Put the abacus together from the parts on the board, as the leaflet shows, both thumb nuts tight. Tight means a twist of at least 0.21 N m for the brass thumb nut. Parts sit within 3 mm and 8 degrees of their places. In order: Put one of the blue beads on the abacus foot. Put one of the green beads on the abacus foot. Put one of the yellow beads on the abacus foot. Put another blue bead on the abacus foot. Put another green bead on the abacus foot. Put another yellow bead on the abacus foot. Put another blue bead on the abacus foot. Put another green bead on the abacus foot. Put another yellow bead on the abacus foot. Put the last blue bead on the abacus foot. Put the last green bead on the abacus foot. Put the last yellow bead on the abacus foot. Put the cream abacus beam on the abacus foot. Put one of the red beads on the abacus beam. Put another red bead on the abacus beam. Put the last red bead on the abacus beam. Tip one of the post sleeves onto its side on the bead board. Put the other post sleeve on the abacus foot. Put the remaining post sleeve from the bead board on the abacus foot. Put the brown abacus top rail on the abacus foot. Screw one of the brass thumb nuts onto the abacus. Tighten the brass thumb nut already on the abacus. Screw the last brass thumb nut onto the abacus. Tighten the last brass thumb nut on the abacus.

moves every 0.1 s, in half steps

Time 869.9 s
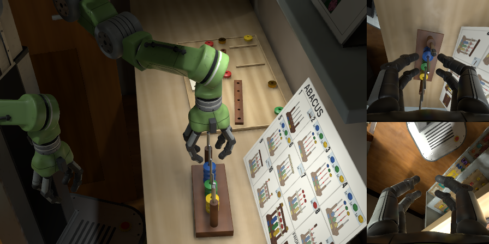C541 R415730450500600500569500572029t518477646i518523647m482523647r482477647e339664462 L507709463501600499598499518036t518526647i518474646m482474646r482527646e453661517

L528396539500480502500t500499500
L556434570502458502500
L572474592502446502500
L579502602500444500500
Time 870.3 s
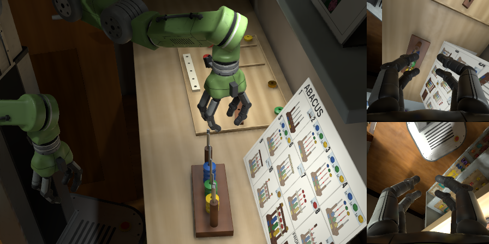C541 R415730450500600500569500572029t518477646i518523647m482523647r482477647e339664462 L519697477500600499589500546035t518526647i518474646m482474646r482526646e457652521

Re500498500 L581524604500444500500e533512536
L577534601502442500500e537514534
Re500500500 L576542597502442498500e537516532
L574552595500444498500
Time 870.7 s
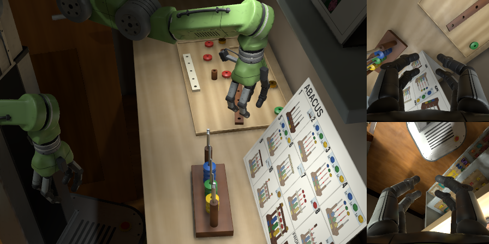C541 R415730450500600500569500572029t518477646i518523647m482523647r482477647e339664462 L535705498499600500563501578035t518526647i518474646m482474646r482526646e465655528

L572556594500444498500
L572556592500444498500
L572556592500442498500
L572556592501444496500
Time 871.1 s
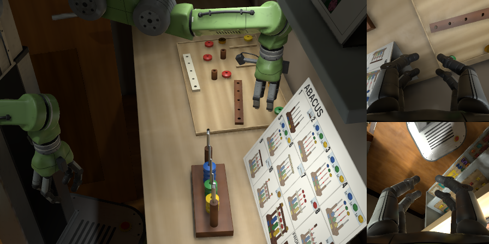C541 R415730451500600500569500572029t518477646i518523647m482523647r482477647e339664462 L550717517498600499527501596035t518526647i518474646m482474646r482526646e475656535

L572556592503444496500
L567558588503446496500
L549562564501460496500
L529562537501478496500
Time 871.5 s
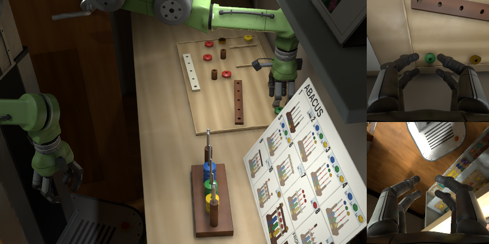C541 R415730451500600500569500572029t518477646i518523647m482523647r482477647e339664462 L562730533499600499494500600035t518526647i518474646m482474646r482526646e487652541

L510540514501492496500
hold
L498500498
hold
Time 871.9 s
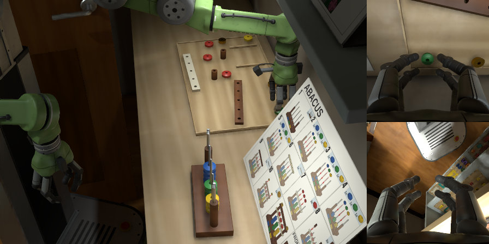C541 R415730451500600500569500572029t518477646i518523647m482523647r482477647e339664462 L563733534500600500492500600035t518526647i518474646m482474646r482526646e489652542

hold
L498500498500500500500
hold
L498500500t500497500i500502500m500502500r500498500
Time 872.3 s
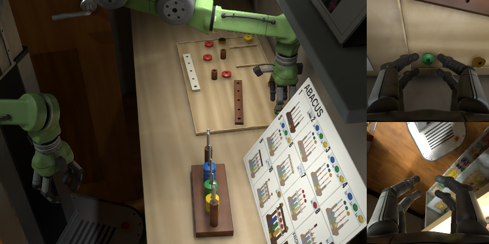C541 R415730451500600500569500572029t518477646i518523647m482523647r482477647e339664462 L563734534500600500492500600035t518525647i518474646m482474646r482526646e489652542

L498512500t500492500i500508500m500508500r500492500
L498528500t500488500i500511500m500512500r500488500
L498534500t500493500i500511500m500511500r500489500
L500530500t500496499i500505499m500505499r500495499
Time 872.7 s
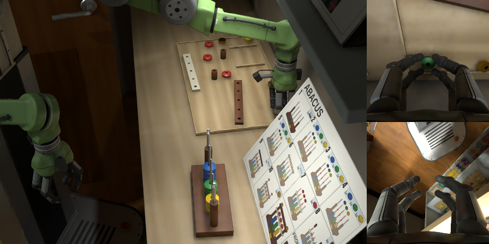C541 R415730451500600500569500572029t518477646i518523647m482523647r482477647e339664462 L563739534500600500492500600014t518515647i518485646m482485647r482515647e490652541

L500518500t500498500i500501500m500501500r500499500
Li500502499m500502499r500498499
Lt500494498i500508497m500508497r500492497
L496502499t500490496i500515494m500515494r500486494
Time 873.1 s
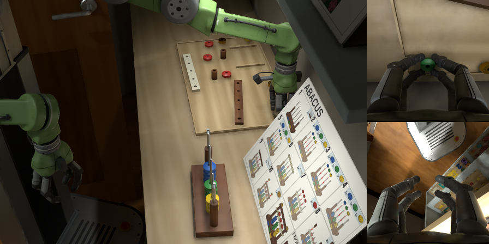C541 R415730451500600500569500572029t518477646i518523647m482523647r482477647e339664462 L563741534500600500492500600009t518512646i518487645m482488645r482512645e491651541

Lt500489495i500515494m500516494r500485494
L496496497t500491496m500513495
L493470493500504500500
L487440482500514500500
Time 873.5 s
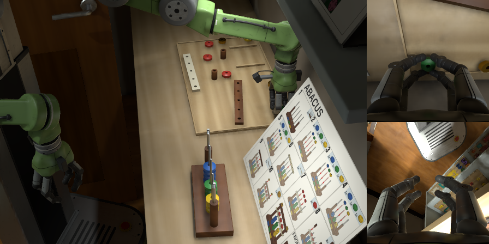C541 R415730451500600500569500572029t518477646i518523647m482523647r482477647e339664462 L563737533500600500495500600006t519511645i518489645m482491645r482511645e490652541

L470416459500528500500
L452406434500540500500
L440402418500546500500
L437406411500548502500e455498466
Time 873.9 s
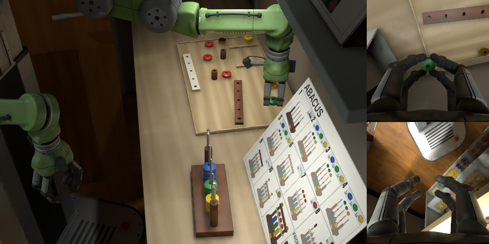C541 R415730451500600500569500572029t518477646i518523647m482523647r482477647e339664462 L553718519501600500522500597006t519511645i518489645m482491645r482511645e479655537

L436414407500548502500
L432422402500548502500
L429434398501548504500
L426442393501548504500
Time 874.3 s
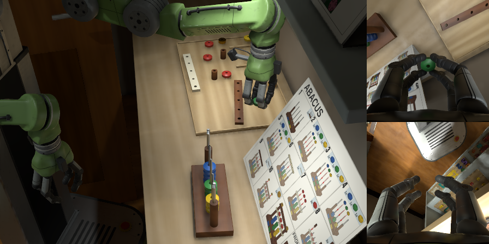C541 R415730451500600500569500572029t518477646i518523647m482523647r482477647e339664462 L540703499501600500554499584006t519511645i518489645m482491645r482511645e470653529

L423456388500548502500
L421466386500548502500
L419478384500548502500
L419486384500548502500
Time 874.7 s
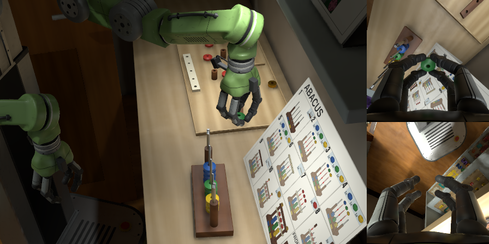C541 R415730450500600500569500572029t518477646i518523647m482523647r482477647e339664462 L524697475501600501579499562006t519511645i518489645m482491645r482511645e463650520

L419494386500548502500
L422498390500544502500
Re500498500 L437504409498530502500e483504455
L454506434498516502500
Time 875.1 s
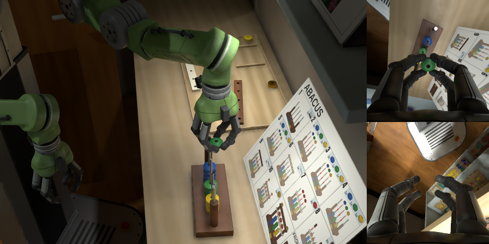C541 R415730450500600500569500572029t518477646i518523647m482523647r482477647e339664462 L510698454500600501592500539006t519511645i518489645m482491645r482511645e458650510

L475506468
L491502491
hold
L499498504
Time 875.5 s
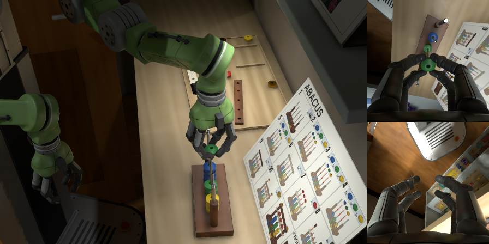C541 R415730450500600500569500572029t518477646i518523647m482523647r482477647e339663462 L508698451500600500593500538006t519511645i518489645m482491645r482511645e458650507

hold
hold
L498520502
L498542502
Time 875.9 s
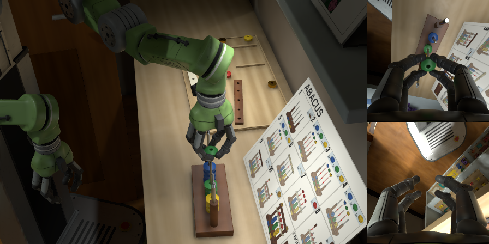C541 R415730450500600500569500572029t518477646i518523647m482523647r482477647e339663462 L508701451499600500593500538006t519511645i518489645m482491645r482511645e458651507

L500550502
L500548502
L500564502
L498582502
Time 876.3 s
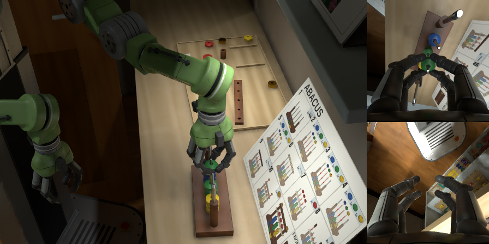C541 R415730450500600500569500572029t518477646i518523647m482523647r482477647e339663462 L508714451499600500593501538006t519511645i518489645m482491645r482511645e457656508

L498578502498500498500
L500560502
L500532502
hold
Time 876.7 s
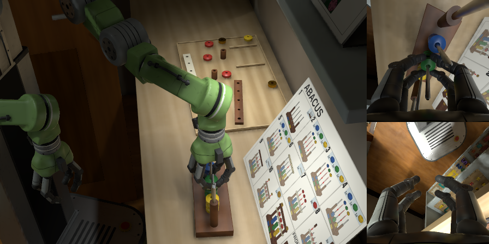C541 R415730450500600500569500572029t518477646i518523647m482523647r482477647e339663462 L508725451500600500593500538006t519511645i518489645m482491645r482511645e457661508

L498500502
hold
hold
Lt499496498i500507497m500506497r500493497
L500496502t499503500i500498500m500496500r500502500
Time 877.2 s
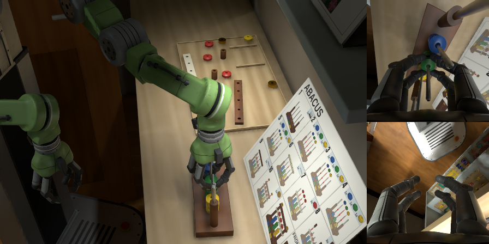C541 R415730450500600500569500572029t518477646i518523647m482523647r482477647e339663462 L508725451500600500593500538006t519511645i518489645m482491645r482511645e456661509

Lt499508501i500491502m500490502r500509502
L500492502t499509501i500491502m500489502r500510502
L498466502t499508501i500491502m500490502r500509502
L498434502t500503501i500496501m500496501r500504501
